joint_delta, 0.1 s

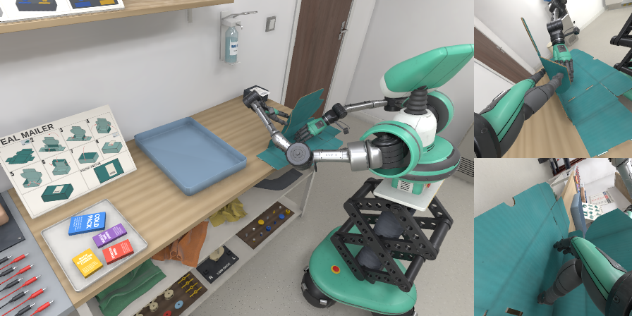R joints 75 51 -79 119 54 -42 -22, 507 -34 794, 51 0 -86, 7 100 4, 96, tips 13 -13 121, 21 106 124, 4 107 126, -13 107 122, -28 104 102. L joints 77 30 -37 64 95 -101 -67, 588 172 908, -6 -12 -99, 10 99 -13, 50, tips 69 -87 87, 33 -147 92, 5 -157 98, -23 -147 95, -49 -123 83. Torso joints 166. Base. Camera -104 1180 1643, 53 -59 -61, -72 -70 5

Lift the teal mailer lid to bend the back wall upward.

R495494489485504501487494t506505501i506484504m500500500 L482514499538514470549499t500499500i502498496m500500500r499499498l500500498 T499 B500500500
